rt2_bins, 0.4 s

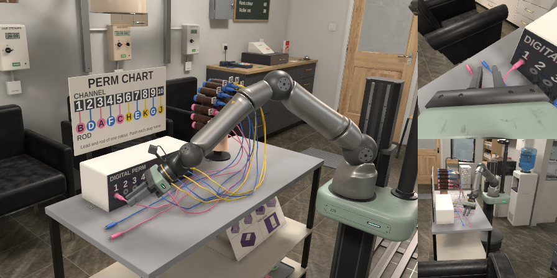R 690 -442 882, 68 -45 -58, -55 -83 0, 22. Base. Camera 1343 374 1429, -74 -59 -32, -64 77 4

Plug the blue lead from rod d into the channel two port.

0 157 114 116 127 126 134 172 128 128 128
